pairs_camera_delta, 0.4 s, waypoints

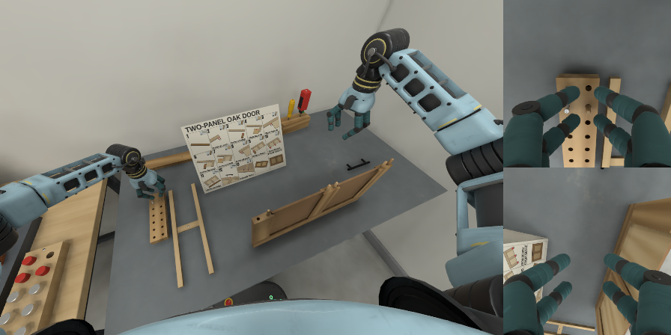R 293 -125 543, 0 63 78, 60 62 -50, 36, tips 18 -26 132, 19 26 131, -19 26 131, -19 -26 131. L -395 102 692, 0 62 78, 93 -29 23, 15, tips 18 15 131, 19 -16 131, -19 -16 131, -19 16 131. Base. Camera 665, 0 -63 -78

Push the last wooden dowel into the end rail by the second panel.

R: position x=+0 y=+0 z=+0 grip=-1 thumb thumb_x=+0 thumb_y=+0 thumb_z=+0 | L: position x=+3 y=+15 z=+19 rotation rx=-0.4 ry=-0.1 rz=+0.0 grip=+1 thumb thumb_x=+0 thumb_y=+0 thumb_z=+0 index index_x=+0 index_y=+0 index_z=+0 middle middle_x=+0 middle_y=+0 middle_z=+0 ring ring_x=+0 ring_y=+0 ring_z=+0 | base forward=+0 left=+0 turn_left=+0.0
